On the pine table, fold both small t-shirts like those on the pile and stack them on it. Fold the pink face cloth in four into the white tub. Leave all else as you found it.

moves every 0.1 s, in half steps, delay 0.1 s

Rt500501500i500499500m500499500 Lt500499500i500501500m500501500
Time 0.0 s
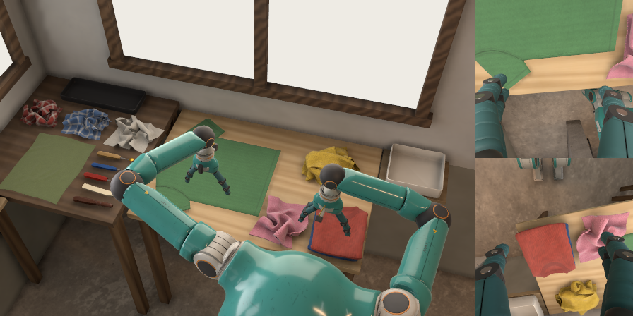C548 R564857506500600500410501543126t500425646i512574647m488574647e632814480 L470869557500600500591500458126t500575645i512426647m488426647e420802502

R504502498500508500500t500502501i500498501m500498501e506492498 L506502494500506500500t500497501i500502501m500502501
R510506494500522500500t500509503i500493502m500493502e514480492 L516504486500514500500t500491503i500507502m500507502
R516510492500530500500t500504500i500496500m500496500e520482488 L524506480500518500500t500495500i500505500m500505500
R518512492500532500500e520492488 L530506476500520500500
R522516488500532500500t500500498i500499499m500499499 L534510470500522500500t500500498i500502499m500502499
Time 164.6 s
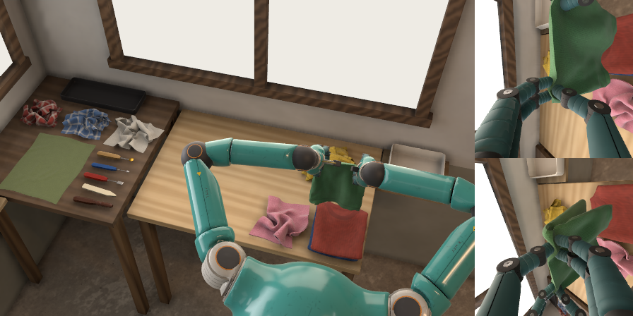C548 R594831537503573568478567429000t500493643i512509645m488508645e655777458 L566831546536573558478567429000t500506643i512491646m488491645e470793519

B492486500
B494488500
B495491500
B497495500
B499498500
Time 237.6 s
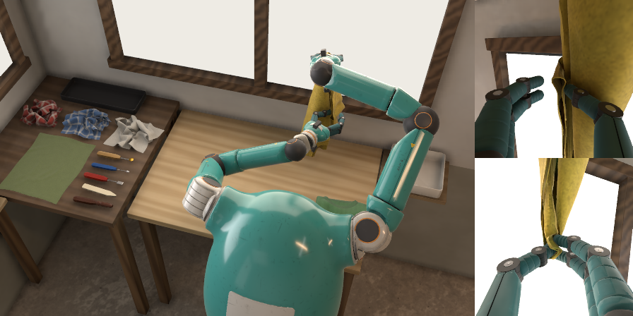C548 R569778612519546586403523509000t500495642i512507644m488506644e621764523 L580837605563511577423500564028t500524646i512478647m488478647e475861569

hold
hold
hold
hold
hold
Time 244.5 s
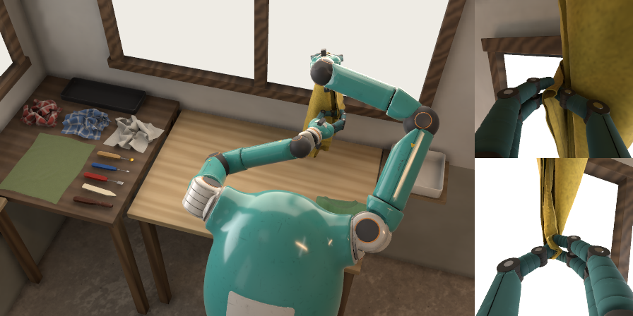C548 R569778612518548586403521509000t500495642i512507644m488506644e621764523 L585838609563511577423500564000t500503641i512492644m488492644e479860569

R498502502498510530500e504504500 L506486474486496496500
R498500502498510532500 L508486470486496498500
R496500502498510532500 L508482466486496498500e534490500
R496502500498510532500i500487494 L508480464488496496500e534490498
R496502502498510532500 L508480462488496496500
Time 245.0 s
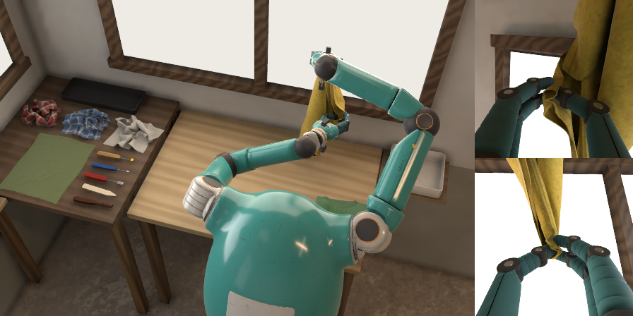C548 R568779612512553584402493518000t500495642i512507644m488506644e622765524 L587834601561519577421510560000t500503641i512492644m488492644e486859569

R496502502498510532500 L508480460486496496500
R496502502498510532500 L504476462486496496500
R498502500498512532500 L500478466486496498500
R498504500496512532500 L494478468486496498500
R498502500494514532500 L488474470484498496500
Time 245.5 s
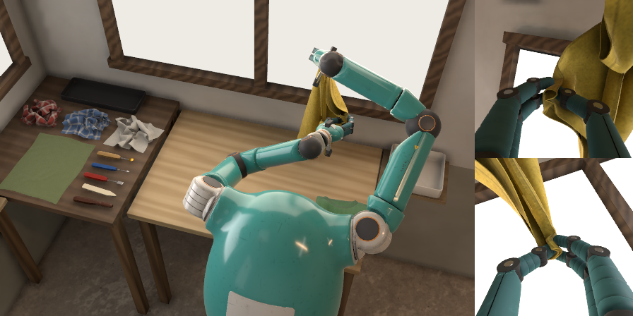C548 R567780613503558581412462530000t500495641i512507644m488506644e624769525 L587828591559527576419521555000t500503641i512492644m488492644e497857567

R498502500494514530500 L484472472482500496500
R498504500494514530500 L482470472482502498500m500514494
R498504500494514530500t500514493 L480470470482500498500
R498504500494516532500e506504498 L480470470482500498500
R498504500494516532500 L480470472482500498500
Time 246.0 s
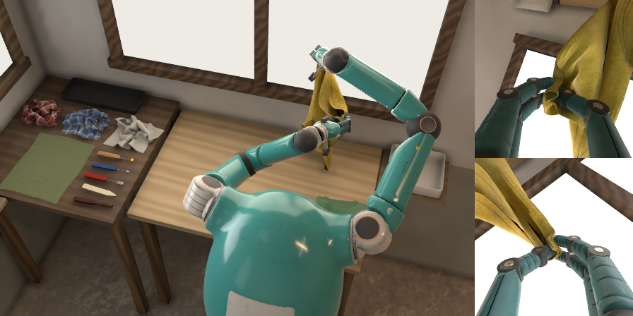C548 R566781612497562578429444542000t500496642i512507644m488505644e625771526 L583821583560537571420531551000t500504641i512492644m488492645e502854567

R500504500494514530500i500486494 L478470472482500498500
R500504498494514530500m500487494 L478468472484500496500e518468508
R500506498494514532500t500514492 L480468474484500496500e476420550
R498504498494514532500 L476470476482500498500e452392566
R498506500494516530500 L472472478480500498500e454398552
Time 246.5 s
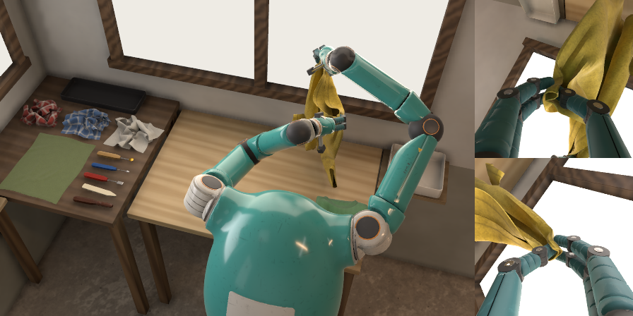C548 R566782612489564576455429554000t500496642i512507645m488505645e627773526 L577813576561546564421541546000t500504642i512493644m488492645e506844571

R498506500494516530500 L474472474480500498500e466418534
R500506498494514530500 L476472474482500498500e474432522
R500504498492516530500 L476472476486502500500e478446516
R500506498490518528500 L474476480486506502500e478458512
R500506498490518528500 L470476480488508502500e476462510
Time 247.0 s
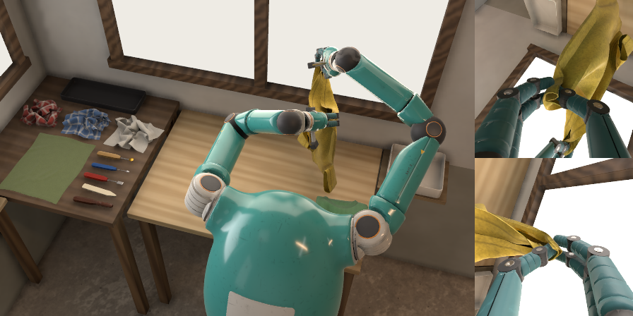C548 R566784612482565573488424564000t500496642i512507645m488505645e629776526 L569805568563556554422549539000t500504642i512493644m488492645e495820580

R500508498488518528500 L468474480488508502500e472462510
R500510498488518528500 L468474480488508502500e468460508
R500508498488518528500 L468474480488506502500e466460508
R500508498488518528500 L466476480488506502500e464460506
R500508498488518528500 L466476480488508502500e460462506
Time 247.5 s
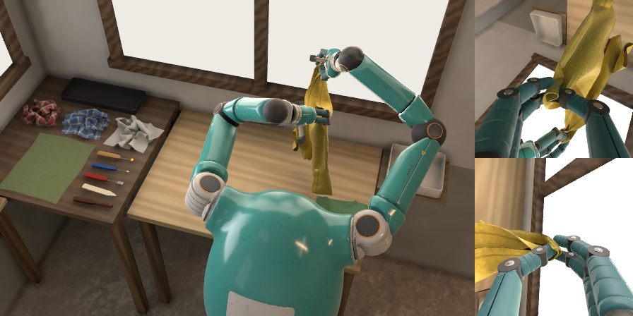C548 R565786611477568570515431571000t500496642i512507645m488505645e630778527 L562799563565561545424552539000t500504642i512493644m488492645e489812582

R500508498490520528500 L466476480488508502500e456462504
R500508498490520528500 L466476482488506502500e456464502
R500506498488518528500 L470478482488506502500e454466500
R500508498488518528500 L472482484488508502500e452470498
R500506500488518528500 L474482486488508502500e452472496
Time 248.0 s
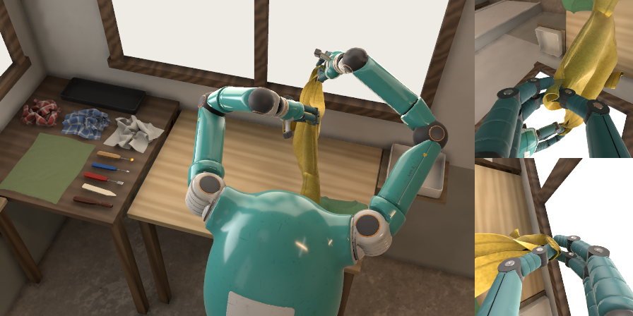C548 R565788611471568567544447572000t500496642i512507645m488505645e632781527 L553793558567567533426555538000t500503641i512493644m488492645e477802583

R500508500488518528500 L476484488488508502500e456476494
R500504498488518528500 L480486490488508502500e464482494
R500504498490516526500 L484488492488506502500e472490496
R502502500494510516500 L490492494492504500500
R502500500498504506500
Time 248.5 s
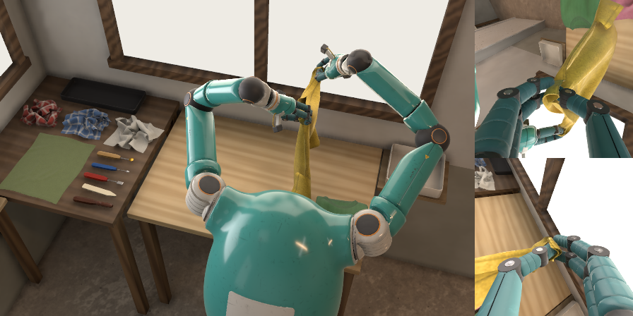C548 R565789610465567566566468568000t500496642i512507645m488505645e634783527 L547789555567571522427558537000t500503641i512493644m488492645e467796581

hold
hold
hold
hold
hold
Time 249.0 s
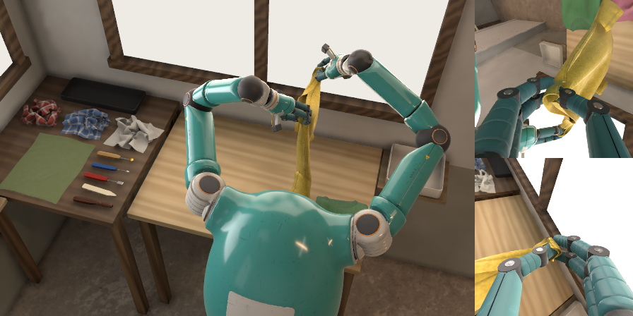C548 R565789610465567566567469567000t500496642i512507645m488505645e635783526 L547789555568571521428558537000t500503641i512493644m488492645e466796581

hold
hold
hold
hold
hold
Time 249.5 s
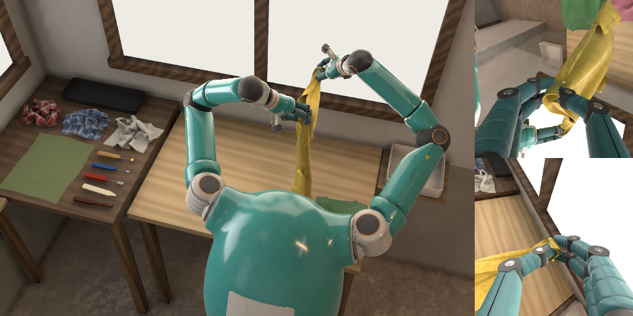C548 R565789610465567566567469567000t500496642i512507645m488505645e635783526 L547789555568571521428558537000t500503641i512493644m488492645e466796581

hold
hold
hold
hold
hold
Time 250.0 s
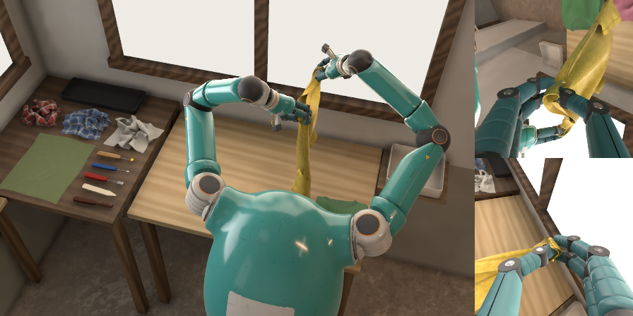C548 R565789610465567566567469567000t500496642i512507645m488505645e635783526 L547789555568571521428558537000t500503641i512493644m488492645e466796581

hold
hold
hold
hold
hold
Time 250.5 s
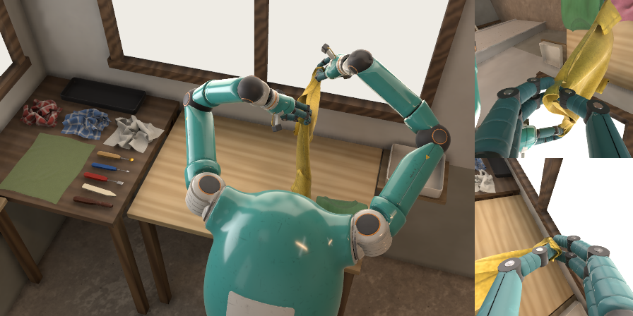C548 R565789610465567566567469567000t500496642i512507645m488505645e635783526 L547789555568571521428558537000t500503641i512493644m488492645e466796581

hold
hold
hold
hold
hold
hold
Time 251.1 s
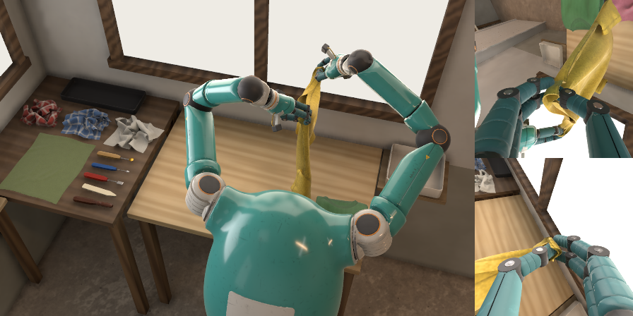C548 R565789610465567566567469567000t500496642i512507645m488505645e635783526 L547789555568571521428558537000t500503641i512493644m488492645e466796581

hold
hold
hold
hold
hold
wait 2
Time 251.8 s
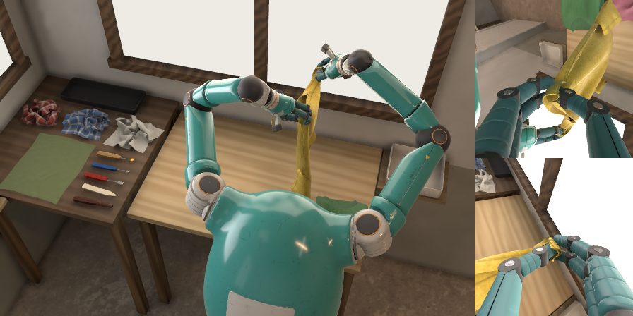C548 R565789610465567566567469567000t500496642i512507645m488505645e635783526 L547789555568571521428558537000t500503641i512493644m488492645e466796581

hold
hold
hold
hold
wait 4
B500502500
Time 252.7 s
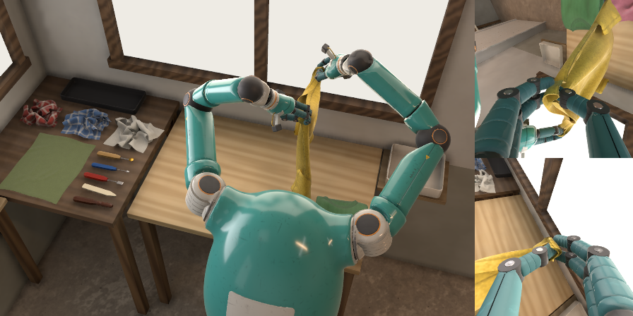C548 R565789610465567566567469567000t500496642i512507645m488505645e635783526 L547789555568571521428558537000t500503641i512493644m488492645e466796581

B499506500
B499510500
B498513500
B498517500
B497520500
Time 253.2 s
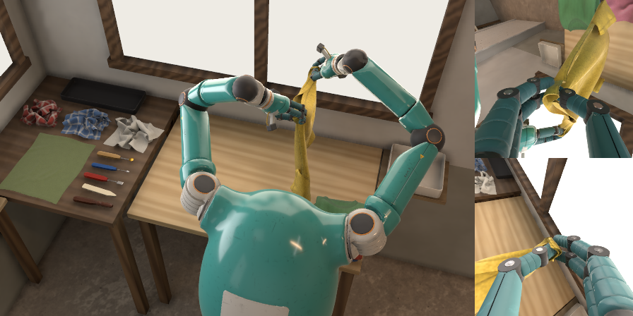C548 R561789611465567566567469567000t500496642i512507645m488505645e631783527 L543789555568571521428558537000t500503641i512493644m488492645e463796582

B497523500
B496525500
B496528500
B496531500
B496533499
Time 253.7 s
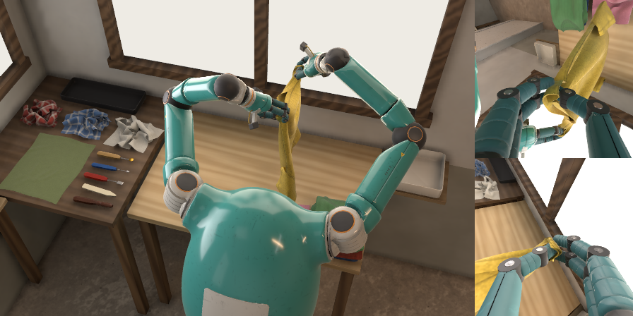C548 R547789613465567566567469567000t500496642i512507645m488505645e618783529 L529789557568571521428558537000t500503641i512493644m488492645e450796584

L498500502 B495535499
B495536500
B495538500
B495539500
B494539500
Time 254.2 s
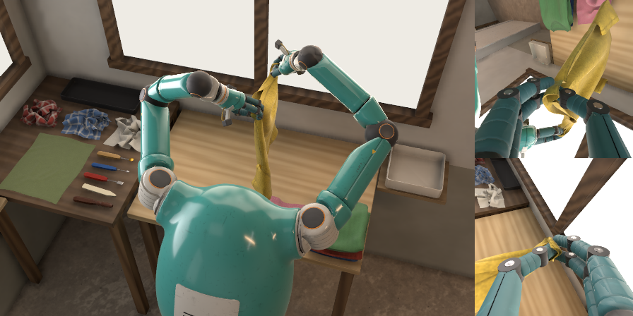C548 R528789616465567566567469567000t500496642i512507645m488505645e599783532 L510789561568571521428558537000t500503641i512493644m488492645e431796587

B494539500
B495539500
B495538500
B495537500
B495537500
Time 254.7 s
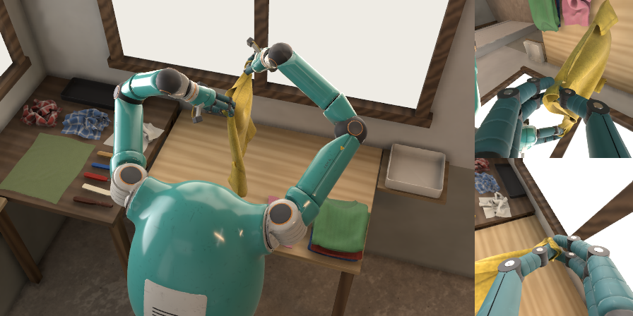C548 R507789620465567566567469567000t500496642i512507645m488505645e578783536 L489789565568571521428558537000t500503641i512493644m488492645e410796591

B495535499
B495533499
B496531500
B496529500
B496527500
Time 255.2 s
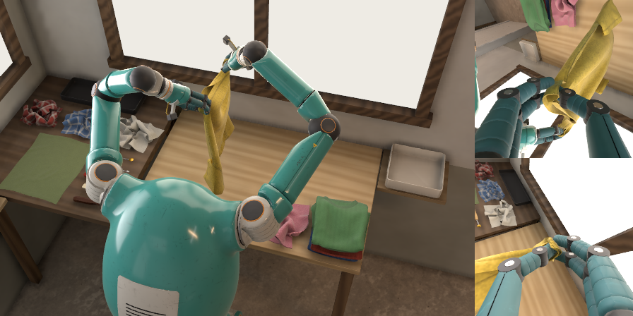C548 R489789623465567566567469567000t500496642i512507645m488505645e560783538 L471789567568571521428558537000t500503641i512493644m488492645e392796594

B497524500
B497520500
R502500500 B498517500
B498514500
B499510500
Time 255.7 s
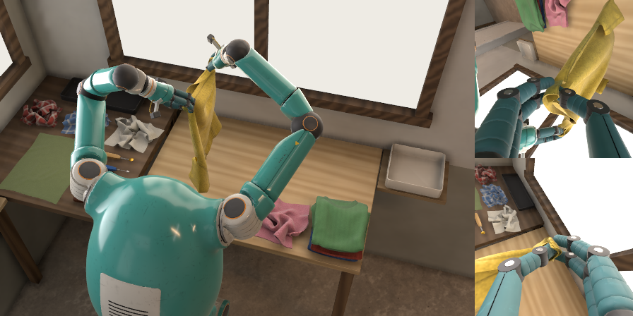C548 R478789625466567566567469567000t500496642i512507645m488505645e548783541 L460789569568571521428558537000t500503641i512493644m488492645e380796596

B499506500
hold
hold
hold
hold
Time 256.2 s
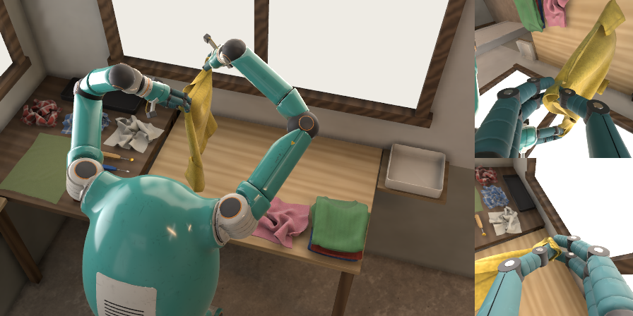C548 R476789625465567566567469567000t500496642i512507645m488505645e545783541 L458789570568571521428558537000t500503641i512493644m488492645e377796597

hold
hold
hold
hold
hold
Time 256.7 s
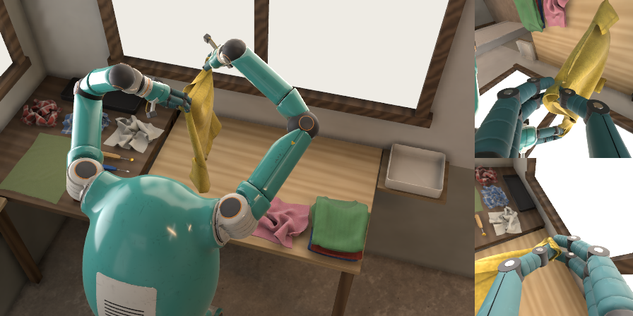C548 R476789625465567566567469567000t500496642i512507645m488505645e545783541 L458789570568571521428558537000t500503641i512493644m488492645e377796597

hold
hold
hold
hold
hold
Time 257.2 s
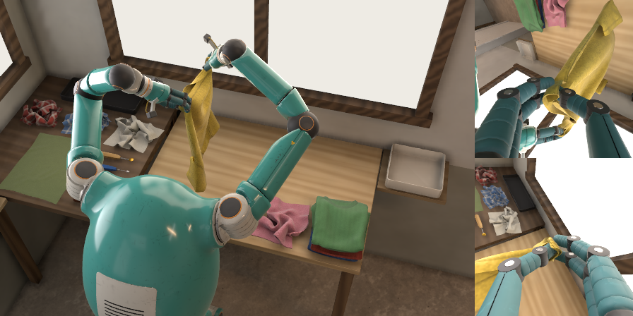C548 R476789625465567566567469567000t500496642i512507645m488505645e545783541 L458789570568571521428558537000t500503641i512493644m488492645e377796597

hold
hold
hold
hold
hold
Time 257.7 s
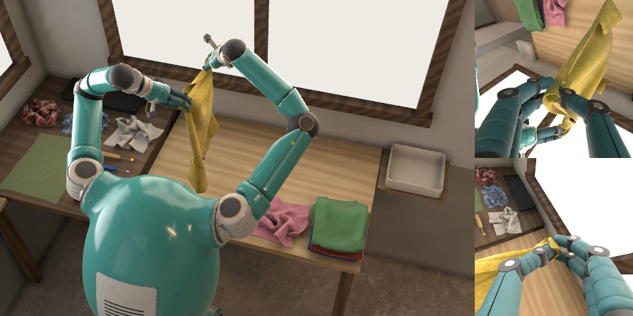C548 R476789625465567566567469567000t500496642i512507645m488505645e545783541 L458789570568571521428558537000t500503641i512493644m488492645e377796597

hold
hold
hold
hold
hold
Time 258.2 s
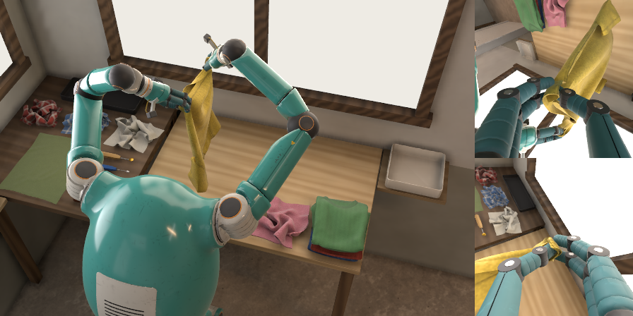C548 R476789625465567566567469567000t500496642i512507645m488505645e545783541 L458789570568571521428558537000t500503641i512493644m488492645e377796597

hold
hold
R488500506502500502500 L486502506500500498500e470500496
R476502512504500504500 L472502512500500496500e440502492
R464504518506500504500 L458504516500502494500e434514490
R460504522506500504500 L452504518498502494500
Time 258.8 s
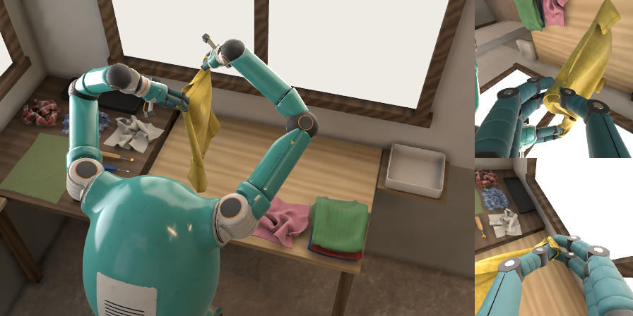C548 R473790627464565567568469566000t500496642i512507645m488505645e543784543 L454789571569569521429560537000t500503641i512493644m488492645e367797595

R456504526506500506500 L446504522498502494500
R450502526506498506500 L442502524
R444504528506498504500 L436504526500500496500
R442504530506500504500 L432506528500500494500
R440506532506500506500 L430506528
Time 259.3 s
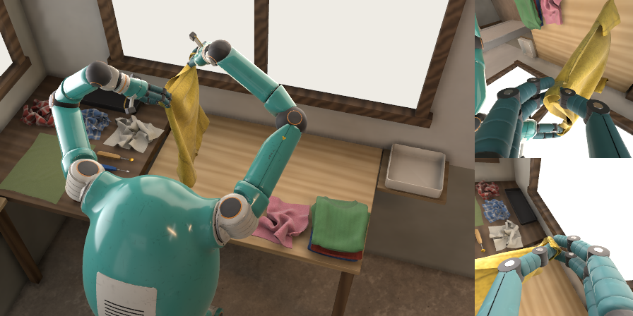C548 R461791633461560570568468566000t500496642i512507645m488505645e536785548 L440790577572566520432563537000t500503641i512493644m488492645e353805592

R440506532506500506500e454498522 L430506528500502496500
R442506532506500504500 L432506530498502494500
R444504530508500504500 L432506530e442540462
R446510530506500506500 L436508526500500496500e448534462
R448506528506498506500 L440506524500500494500
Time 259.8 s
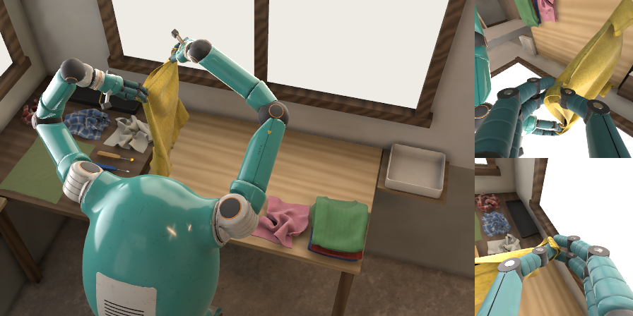C548 R445792642459555573570467564000t500496642i512507645m488505645e523786555 L421792585576562519436567538000t500503641i512493644m488492645e337818584

R452508526506498504500 L444508522e470536472
R458508524506500504500 L450508522498502496500e466526468
R466506518506500506500 L458506518500502496500e474522474
R474510514506500504500 L468510514500500496500e480520478
R488514508502500504500 L486514506e480512478
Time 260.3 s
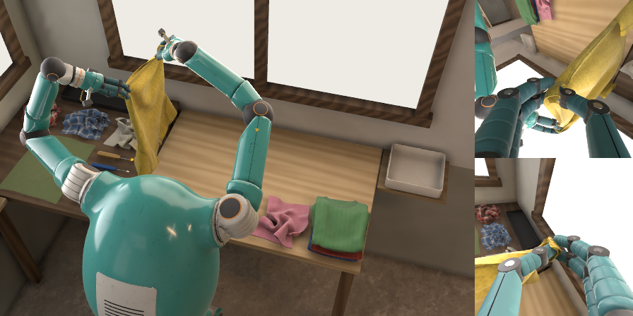C548 R433794649456549575571467563000t500496642i512507645m488505645e512789559 L406794591579558518440570538000t500504642i512493644m488492645e329827576

R498524502498498502500 L500524500498500502500e484508482
R504530498 L508530498498500506500e492510490
R508536498496498500500 L510536498500500506500e498516494
R508538500496498502500 L512538498500500504500
R510540498494498502500 L514540496498500506500
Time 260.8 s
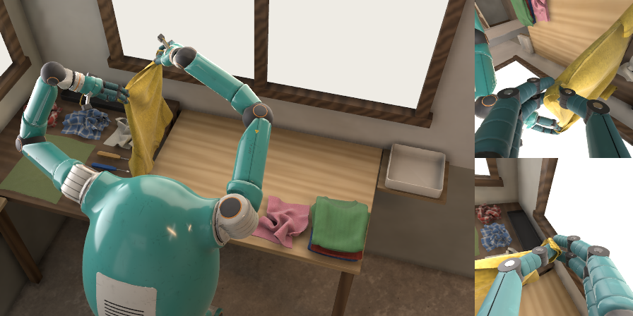C548 R432800649454549574570469564000t500496642i512507645m488505645e513793559 L406801592578560518438569537000t500503641i512493644m488492645e326830572

R522542494490500502500 L526540492500498510500
R536544490484500502500 L540544486502498514500
R548548486482500504500 L554548482502498516500
R554548484482502504500e546518488 L560550482500498516500
R558550484482502502500e546518486 L564550482500496516500
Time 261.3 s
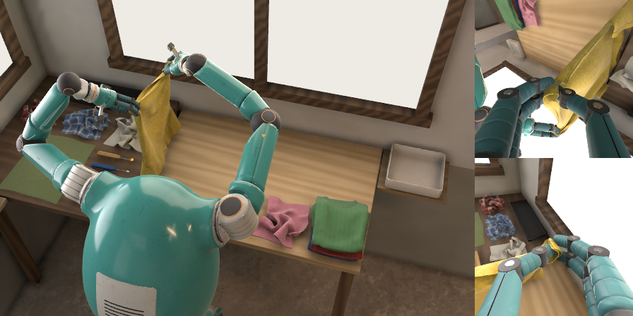C548 R439812647452555569571477567000t500496642i512507645m488505645e520799559 L414813589571568519431562537000t500503641i512493644m488492645e326830572

R558550484482500502500e546522484 L564550480502496516500e530466534
R558554484482500502500e546526484 L562550480504496520500e546466546
R558554484484502502500 L564552482504496522500
R558554484484502502500i500485493 L564552482504496524500
R558556482484502500500 L564554480502496524500
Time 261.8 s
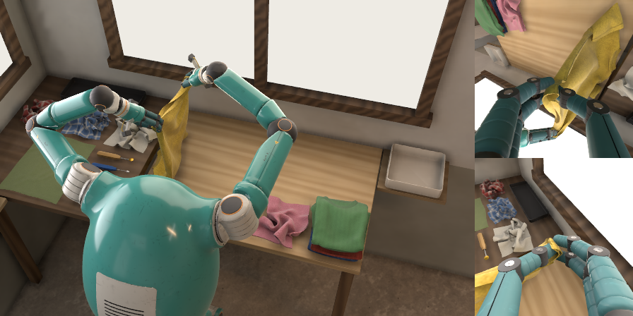C548 R454827642452564560572490569000t500496642i512507645m488505645e533805555 L431827584558579523420548535000t500503641i512493644m488492645e336821582

R560556482484502500500 L564556480502496524500
R560556484484502500500 L564556480504496524500
R560556484484502502500 L566556480504496524500e618488536
R560556482484502502500 L566556480504496524500e608464526
R560556482484502500500 L566556480504496524500e606456516
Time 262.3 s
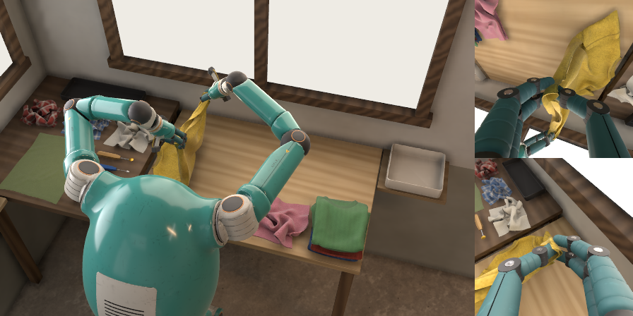C548 R470842638453572551573501568000t500496642i512507645m488505645e542813549 L449842578538589527410528534000t500503641i512493644m488492645e366817596

R560558482484502500500 L564558480502496524500e608460508
R560558484484504502500 L564558480500496522500e608480500
R562564482486506504500 L566562480500496520500e604502494
R564560482488508504500 L568560480500498520500e602494486
R564562480486508504500 L568562480498498520500e598498478
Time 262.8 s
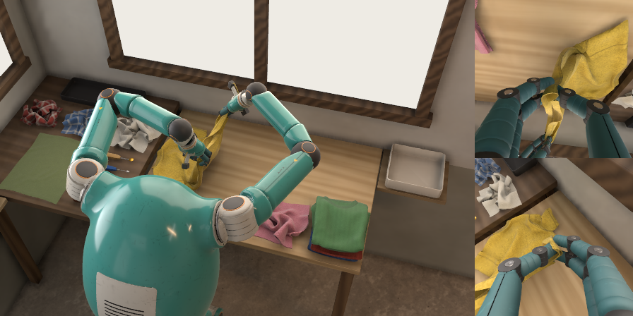C548 R487858632452578541575511565000t500496642i512507645m488505645e550820543 L466858573516594530405507530000t500503641i512493644m488492645e395810598

R564564480486508504500 L568564480498496518500e596516472
R564564482488508504500 L568564480498498518500
R562566482486508504500 L566562480498498518500
R560560484486508504500 L564558482498498518500
R558556484486508504500 L562556482498498520500
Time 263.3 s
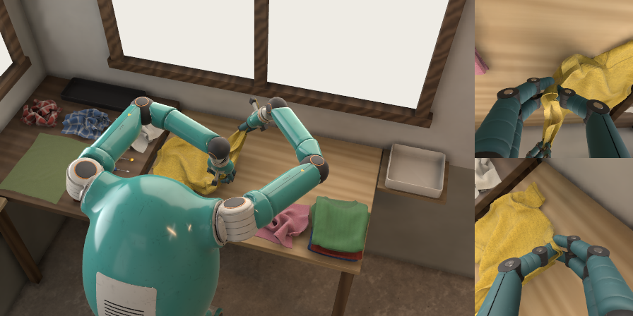C548 R504875627452580535579522557000t500496642i512507645m488504645e556827536 L484875567498596528405489528000t500503641i512493644m488492645e421814590

R554554484488508504500e508516486 L558554482498498518500
R548546486490506504500e506512488 L550546484498498514500
R542540488490506504500 L544540488498498510500
R538538488492506504500 L542538490498498510500
R536538488492506504500 L542536488498498508500
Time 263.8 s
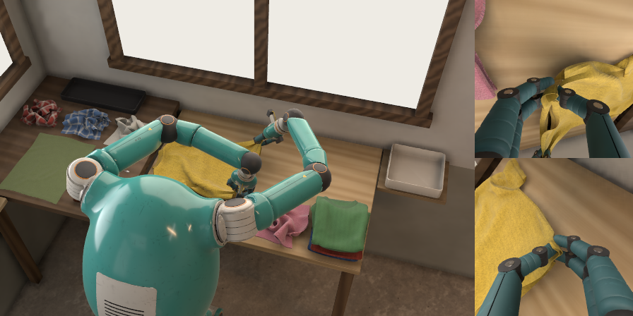C548 R518889623451582529581531549000t500496641i512507645m488504645e558832532 L498889563482595526407475527000t500503641i512493644m488492645e440821576

R536534490492504504500 L538534488496498508500
R532530492492504504500 L534532490496498510500
R526526494492506504500 L528526492498498510500
R520520494492506504500 L522520494498498508500
R512512494 L514510498
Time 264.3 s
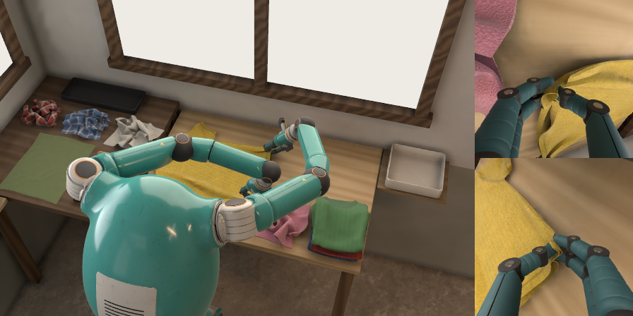C548 R526897620449582526582538543000t500496641i512507645m488504645e557836532 L507898560472593523409466526000t500503641i512493644m488492645e452827560

R504504498
hold
hold
L500500500
hold
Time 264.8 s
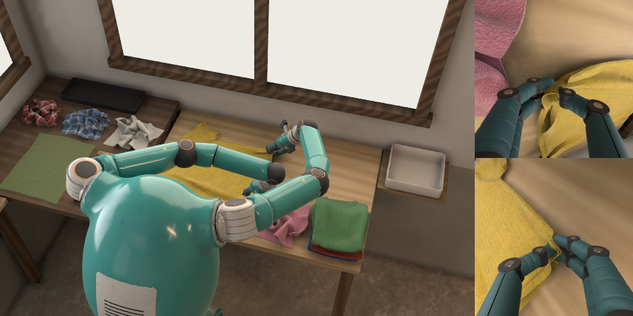C548 R528899620448582525582540541000t500496641i512507645m488504645e557837532 L509899559470593522410465525000t500503641i512493644m488492645e454828556

R500500502502498500500 L500502498500502500500
R502502502504496500500 L498504494498504496500
R506506504506496500500 L498508488496506494500
R506508504508496500500 L500510486496506494500
R506508504510494500500 L500510484496506494500
R508506504510494500500 L500512484498506494500
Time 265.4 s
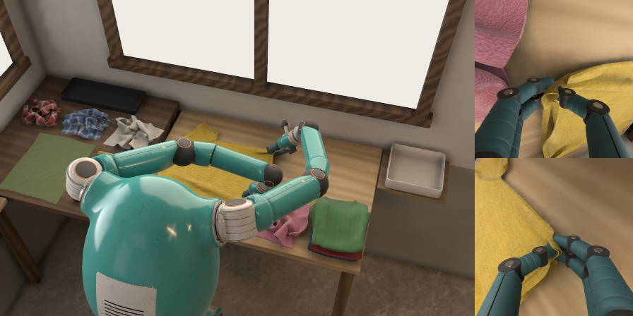C548 R529900620448581527581538545000t500496641i512507645m488504645e556838531 L509900557474594521410469529000t500503641i512493644m488492645e452829559

R508506504508494500500 L500510486498506494500
R506506504508494500500 L498508488496506494500
R502504504506496500500 L498506492496506494500
hold
hold
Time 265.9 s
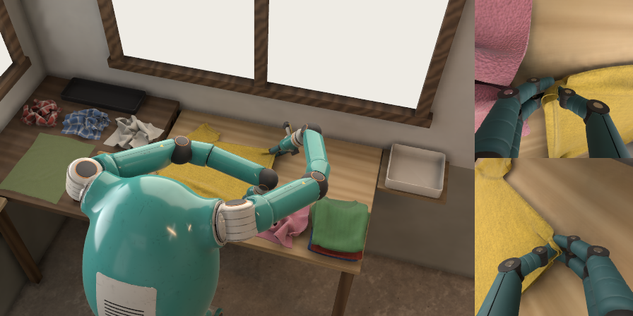C548 R530902621446579530578534552000t500496641i512507645m488505645e556840531 L509903554482596520410475536000t500503641i512493644m488492645e449830563

R502500500
hold
L500500498t500488494i500512495m500512494
L502500498t500496499i500506499m500506498
Lt500508503i500496501m500496501
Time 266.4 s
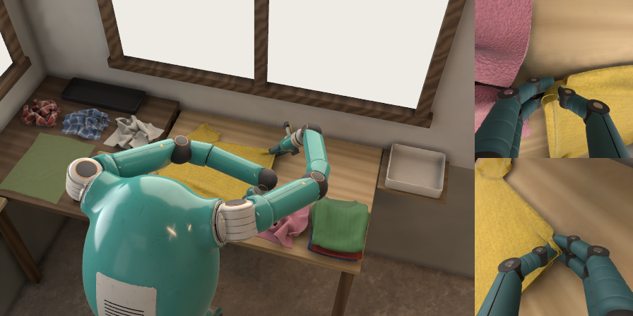C548 R530902621446579530578534552000t500496641i512507645m488505645e556840531 L509903554481596520410475536000t500504642i512493645m488492645e449830562

Lt500512504i500493502m500493502
L502498498t500517503i500488501m500489501
Li500491501
L504494498t500506501i500493501m500495500
L504484498500500496500t500501500
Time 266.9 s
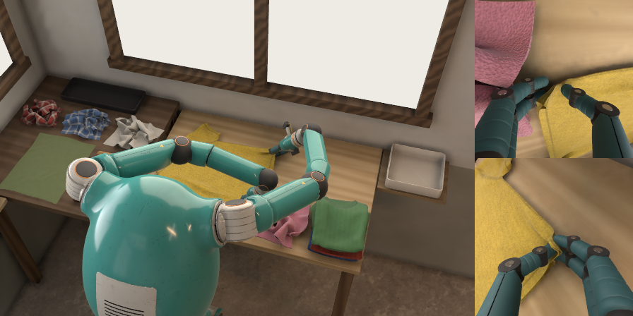C548 R530902621446579530578534552000t500496641i512507645m488505645e556840531 L509903553481596520410475536020t500520645i512484646m488482647e450830562

L504474496498500494500e494480518
L504468498496500492500i500499500e492476520
L502466496496500494500
L502464498498500494500
L494468506498506494500i500501500
